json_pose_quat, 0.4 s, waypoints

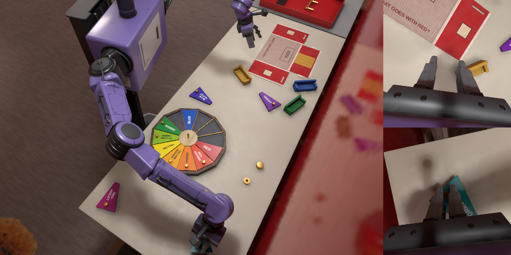R 535 -627 52, -10 -42 -90, -97 24 0, 12. L 506 331 150, 38 7 -92, 17 -98 0, 38. Base. Camera 546 -784 1029, -16 52 -84, 95 30 0
{"right": {"position": [0.535, -0.627, 0.052], "rotation": [0.172, 0.602, -0.768, 0.137], "gripper": 0.012}, "left": {"position": [0.506, 0.331, 0.150], "rotation": [0.019, -0.977, -0.086, -0.196], "gripper": 0.038}, "base": [0.000, 0.000, 0.000]}

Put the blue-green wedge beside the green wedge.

{"right": {"position": [0.535, -0.596, 0.108], "rotation": [0.138, 0.752, -0.621, 0.171], "gripper": 0.000}, "left": {"position": [0.588, 0.290, 0.134], "rotation": [-0.017, -0.975, 0.071, -0.208]}}
